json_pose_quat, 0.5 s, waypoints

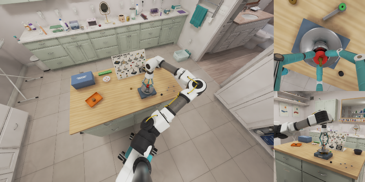R 252 -615 1032, 0 0 -100, -70 -71 0, 28, tips 0 -17 199, 19 11 199, -19 11 199. Base. Head -59 58. Camera 55 -71 1837, 27 -45 -85, -85 -52 0
{"arm": {"position": [0.252, -0.615, 1.032], "rotation": [0.001, 0.925, -0.380, -0.002], "gripper": 0.028, "thumb": [0.000, -0.017, 0.199], "index": [0.019, 0.011, 0.199], "middle": [-0.019, 0.011, 0.199]}, "base": [0.000, 0.000, 0.000], "head": [-1.025, 1.014]}

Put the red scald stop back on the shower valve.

{"arm": {"position": [0.251, -0.614, 1.024], "rotation": [0.001, 0.926, -0.377, -0.002], "gripper": 0.013, "thumb": [0.000, -0.006, 0.196], "index": [0.000, 0.002, 0.193], "middle": [-0.002, 0.000, 0.192]}, "base": [0.000, 0.001, 0.001]}
